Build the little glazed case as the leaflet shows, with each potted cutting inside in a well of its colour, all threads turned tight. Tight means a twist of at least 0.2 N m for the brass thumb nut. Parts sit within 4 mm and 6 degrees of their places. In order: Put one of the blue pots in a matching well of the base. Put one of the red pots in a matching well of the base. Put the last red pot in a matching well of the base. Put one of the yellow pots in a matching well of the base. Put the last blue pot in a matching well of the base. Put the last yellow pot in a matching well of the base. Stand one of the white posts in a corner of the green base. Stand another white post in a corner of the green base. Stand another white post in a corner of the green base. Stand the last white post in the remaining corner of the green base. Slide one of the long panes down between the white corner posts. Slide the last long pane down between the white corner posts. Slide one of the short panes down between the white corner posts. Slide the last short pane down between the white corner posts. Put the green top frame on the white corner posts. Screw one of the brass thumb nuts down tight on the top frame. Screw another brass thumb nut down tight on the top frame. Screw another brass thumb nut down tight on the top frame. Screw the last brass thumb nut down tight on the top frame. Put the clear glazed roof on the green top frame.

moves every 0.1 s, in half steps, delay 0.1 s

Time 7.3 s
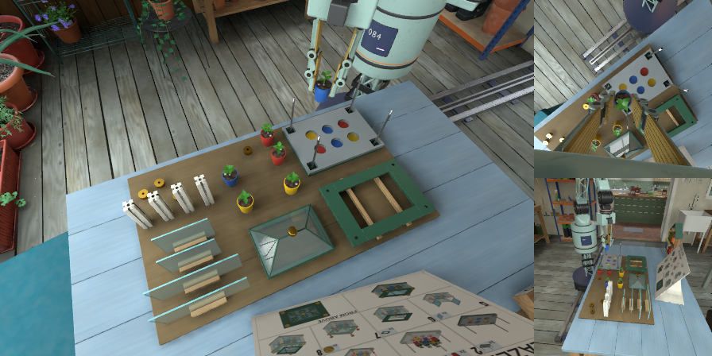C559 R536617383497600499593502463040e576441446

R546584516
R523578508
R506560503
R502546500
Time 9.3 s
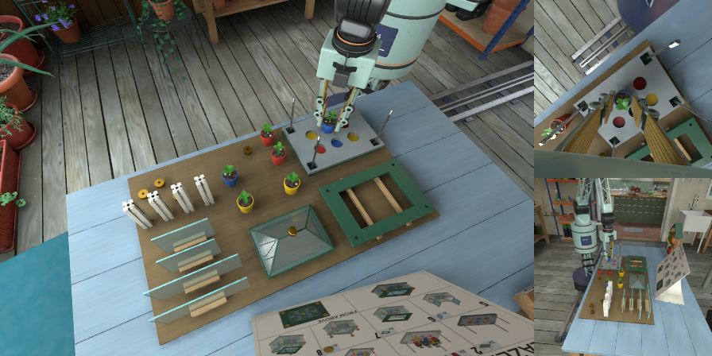C559 R542651385500600500593500463040e566458426

R500500500500500500509
hold
hold
hold
R500496500
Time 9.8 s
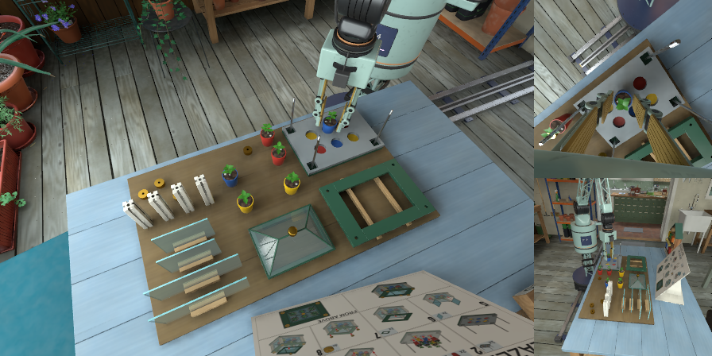C559 R542651385500600500593500463049e566458426

R500474500
R498446500
R492410501
R480386497
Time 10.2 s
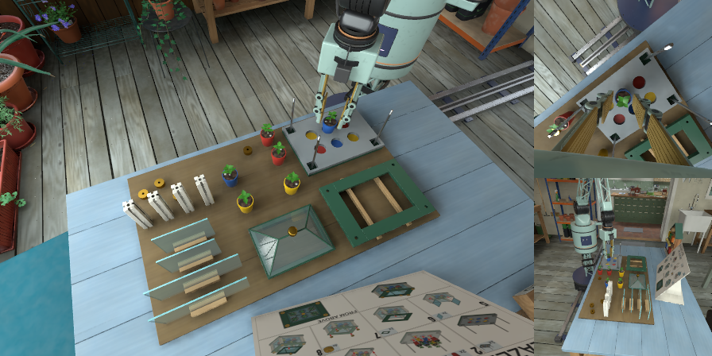C559 R542644385500600500593500463049e570452433

R461378494
R437388488500500498506
R408420483
R384450479
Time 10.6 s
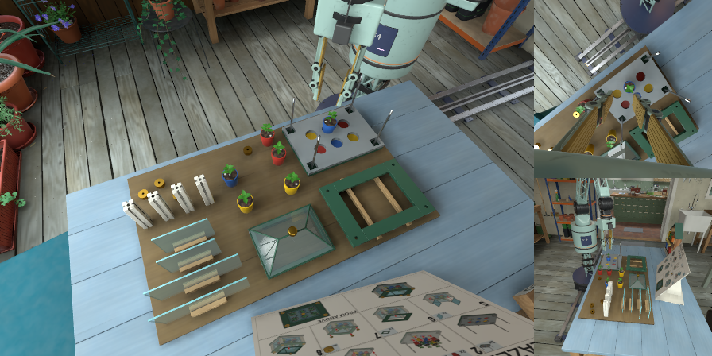C559 R532619383500600499593500463052e571442446

R368488474502500500500
R368518476
R386552481
R409574485
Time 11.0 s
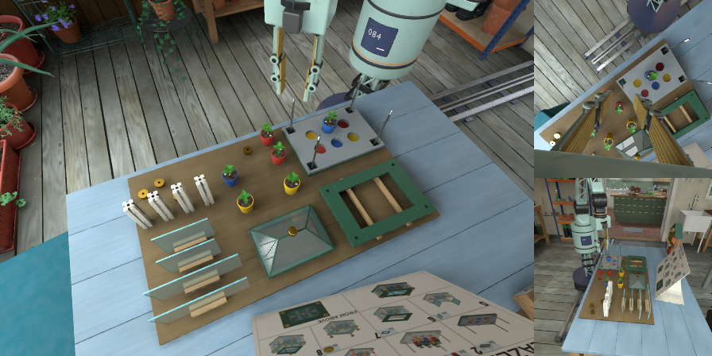C559 R506618378502600500593498463055e556452442

R445582491
R474580496
R492568499
R498552500
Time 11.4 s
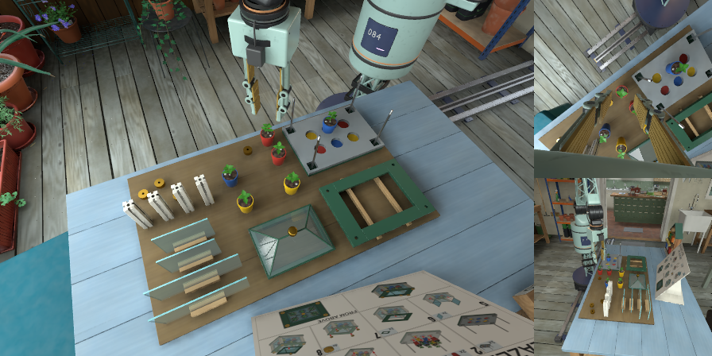C559 R497634377502600501593499463055e546462435

R500528500
hold
hold
hold
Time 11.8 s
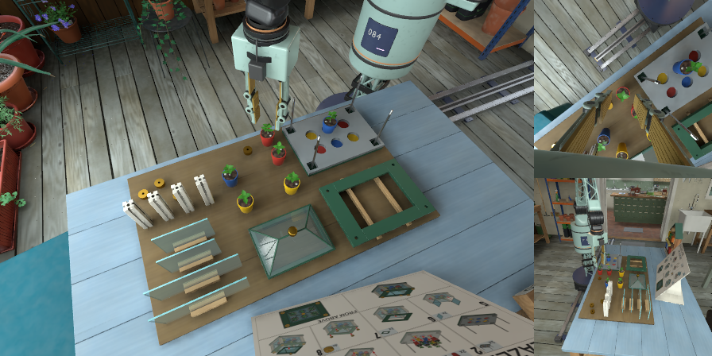C559 R496639377500600500593500463055e546464434

R500526500
R500550500
R500564500
R500554500
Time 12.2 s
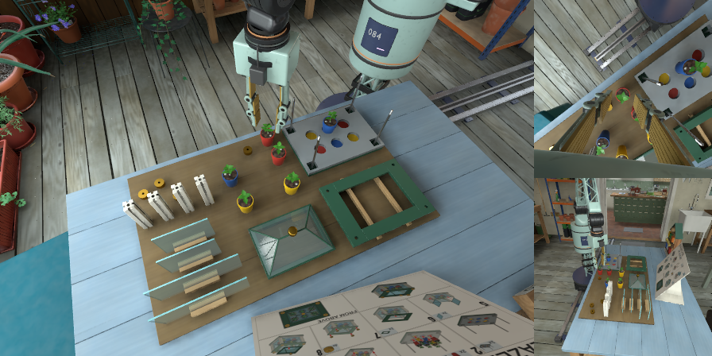C559 R496646377500600500593500463055e543469430

R500542500
R498530500
R500514500
R500504500
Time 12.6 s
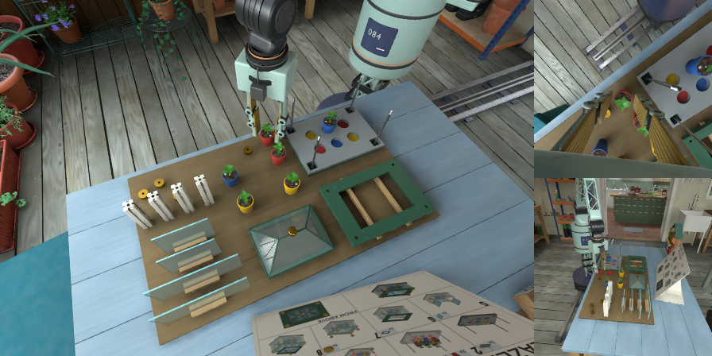C559 R496654377500600500593500463055e541473428

hold
R500500500500500500483
hold
hold
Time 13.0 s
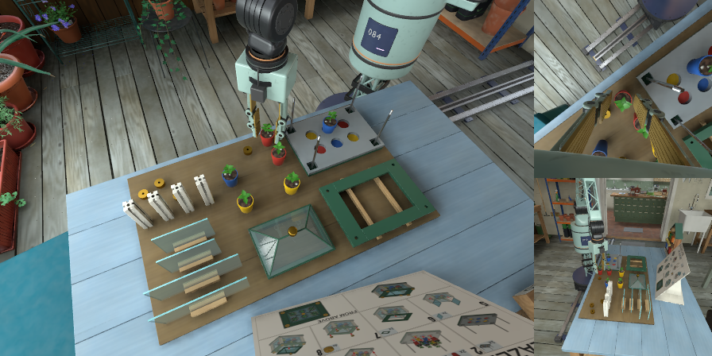C559 R496654377500600500593500463055e541473428

hold
hold
hold
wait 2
R500474500
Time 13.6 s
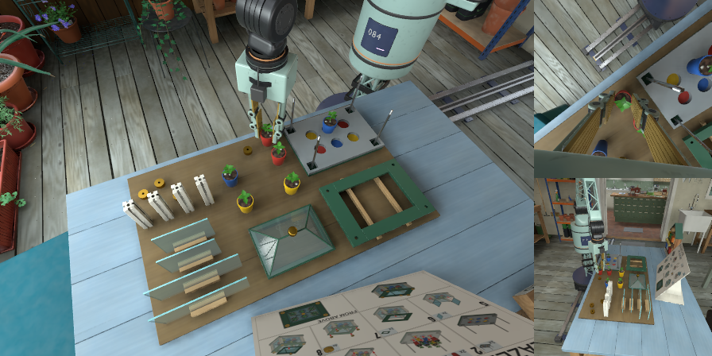C559 R496654377500600500593500463040e541473428

R502446500
R512410498
R525394494
R551390488
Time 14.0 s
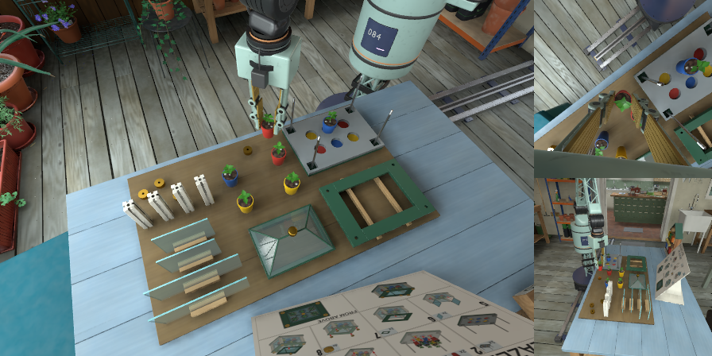C559 R499638376500600499593500463040e548462434

R574406482
R602442470
R619472467
R621500467
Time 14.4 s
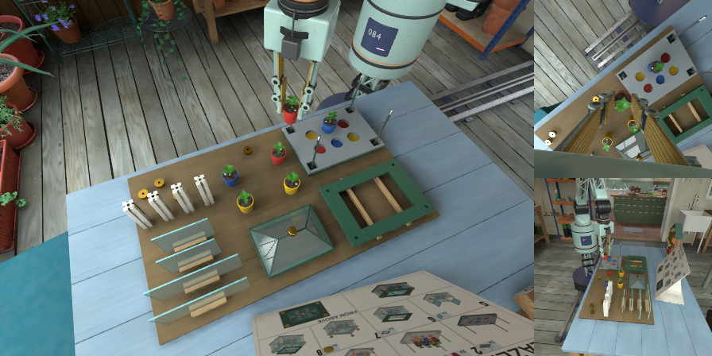C559 R518624371499600500593501463040e564452437

R606516473500500498500
R572536481
R540550488
R515554496
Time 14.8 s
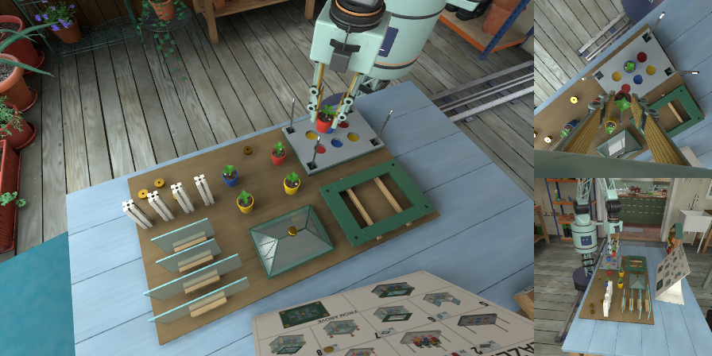C559 R534630367498600500593502463040e571453431

R504546499
R500526500
R500510500
hold
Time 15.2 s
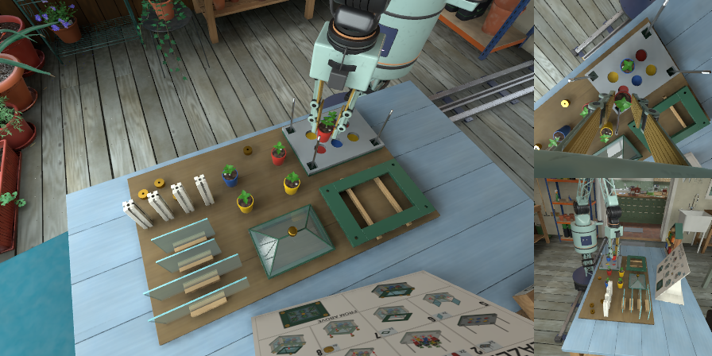C559 R535636367500600500593500463040e569456427

hold
R502520500
R502538502
R502554500
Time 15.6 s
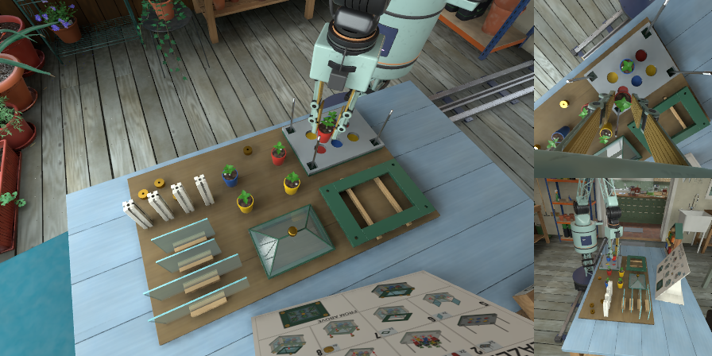C559 R535640367500600500593500463040e568458425

R502552502
R500540500
R500528500
R500518500
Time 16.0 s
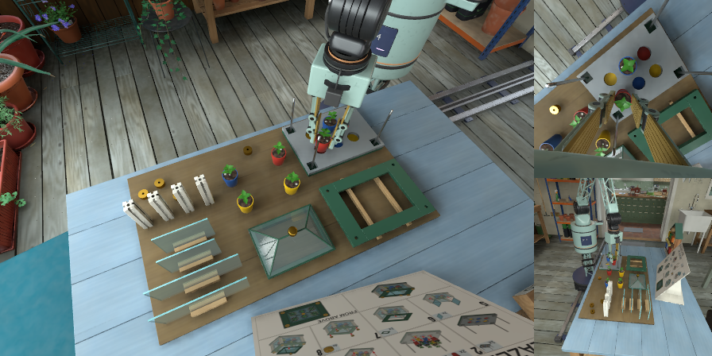C559 R535649367500600500593500463040e565464421

R500518500
R500512500
hold
hold
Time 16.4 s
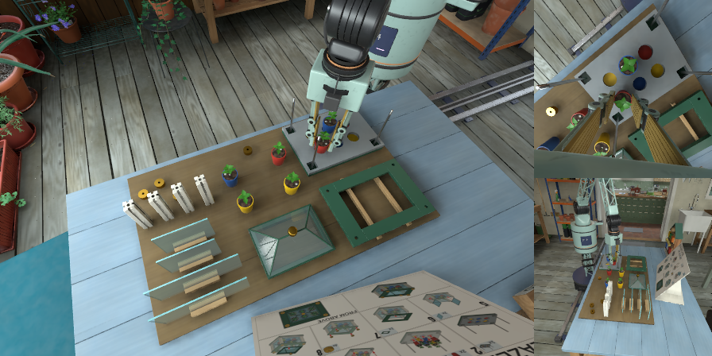C559 R535651367500600500593500463040e565465419

hold
R500500500500500500509
hold
hold
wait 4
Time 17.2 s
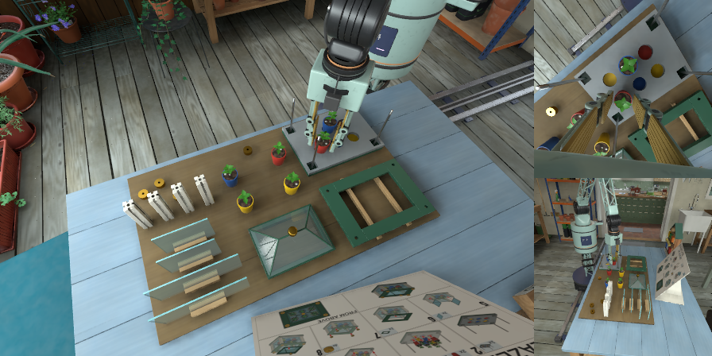C559 R535651367500600500593500463050e565465419

hold
R500488500
R500466500
R498434500
R494404499500502500500
R482384497500504500500
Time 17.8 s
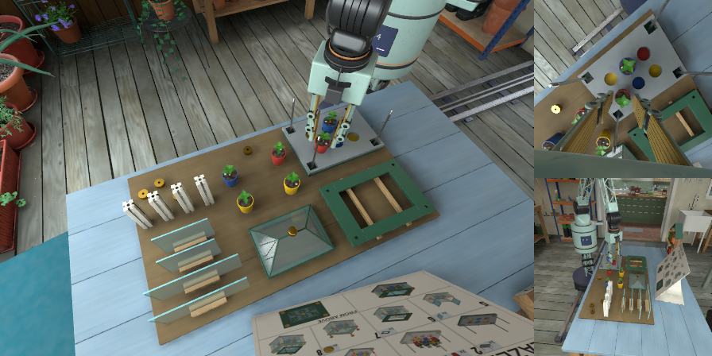C559 R535642367500600499593500463050e568457426

R469380493502508498500
R451398488502512498506
R432426483502516498500
R416464480502520500500
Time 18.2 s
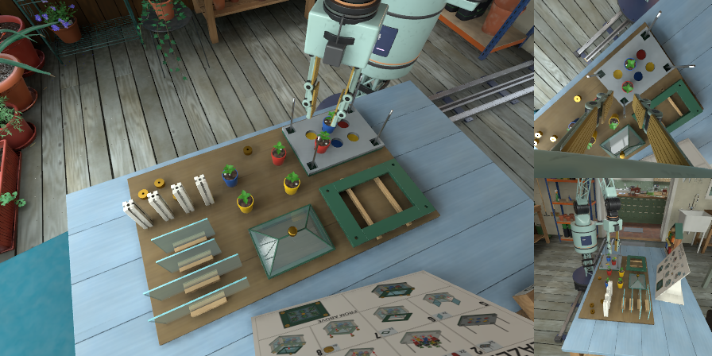C559 R528619365500600499590500456050e569449436

R400500478500524500500
R406538479500522500500
R424570483500518502500
R453586488500510502500
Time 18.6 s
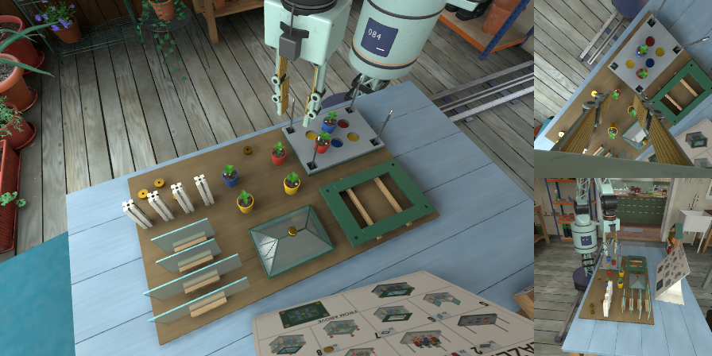C559 R509620361501600500582499443056e557459431

R477580494499506504500
R490568498
R500554498497500504500
R500538500
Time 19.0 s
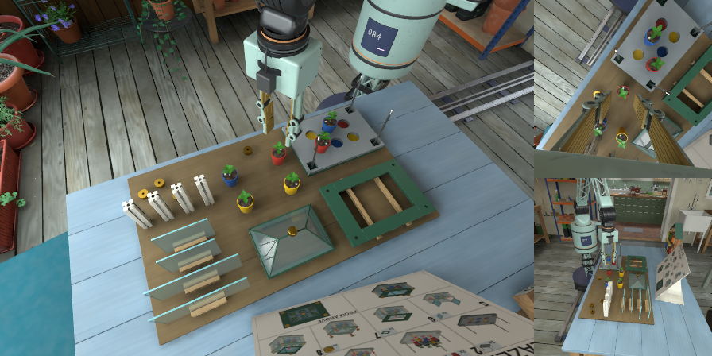C559 R504636359501600501580500440056e552467425

hold
R500504500
hold
hold
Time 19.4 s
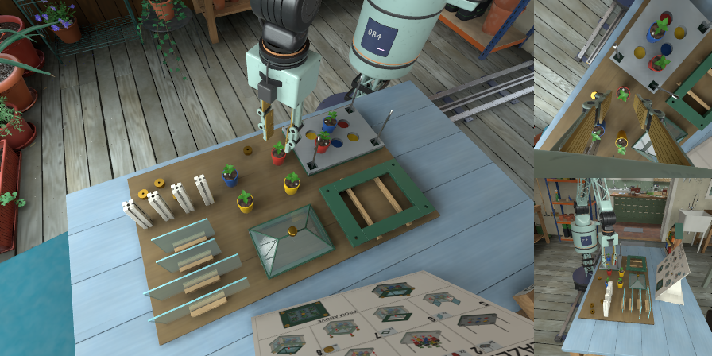C559 R504639360500600500580500440056e551468425

R500524500
R500548500
R500564498
R500556498
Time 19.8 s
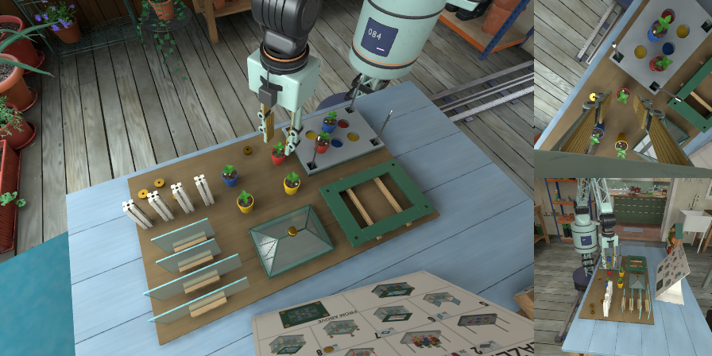C559 R504646359500600500580500440056e549473421

R500542500
R500530500
R502514502
R500506500
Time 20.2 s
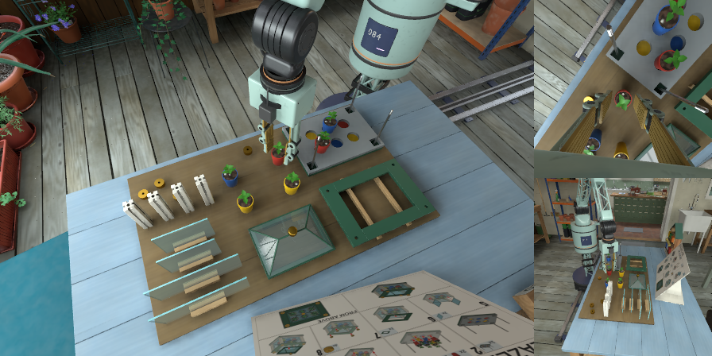C559 R504654360500600500580500440056e547477419

hold
R500500500500500500483
hold
hold
